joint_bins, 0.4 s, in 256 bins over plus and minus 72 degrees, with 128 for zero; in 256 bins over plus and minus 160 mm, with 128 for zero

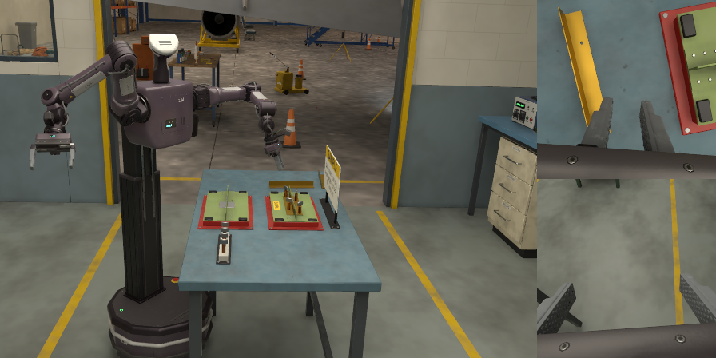R joints 148 20 79 123 70 -13 -27, 227 -672 315, 59 -54 -60, -67 -74 1, 110. L joints 95 76 -101 118 -76 -21 -27, 464 357 121, 33 16 -93, 38 -92 -2, 28. Torso joints 775. Base. Camera 1780 -1650 853, -54 78 -31, 82 58 3

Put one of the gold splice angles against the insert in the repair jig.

128 128 128 128 128 128 128 255 121 136 127 117 136 119 133 65 128 128 128 128
